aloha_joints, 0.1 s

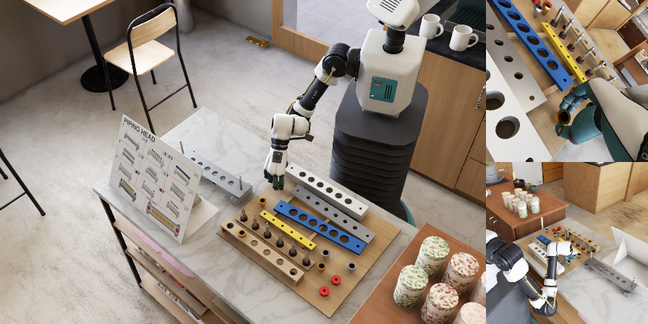R joints 7 25 136 25 -96 12, 424 -271 848, 0 0 -100, 99 13 0, 24, tips 15 25 125, 24 64 126, 6 64 126, -10 40 66, -21 39 60. Torso joints 264. Base. Camera 1489 112 2160, -62 -31 -73, -39 92 -6
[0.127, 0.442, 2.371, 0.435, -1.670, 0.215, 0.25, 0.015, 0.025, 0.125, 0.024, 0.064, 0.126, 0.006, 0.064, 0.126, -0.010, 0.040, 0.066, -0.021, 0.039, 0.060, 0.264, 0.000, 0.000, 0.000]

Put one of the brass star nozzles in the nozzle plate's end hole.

[0.146, 0.454, 2.383, 0.450, -1.695, 0.231, 0.08, 0.016, 0.040, 0.121, 0.023, 0.060, 0.124, 0.006, 0.057, 0.123, -0.010, 0.040, 0.063, -0.021, 0.039, 0.057, 0.264, 0.000, 0.000, 0.000]
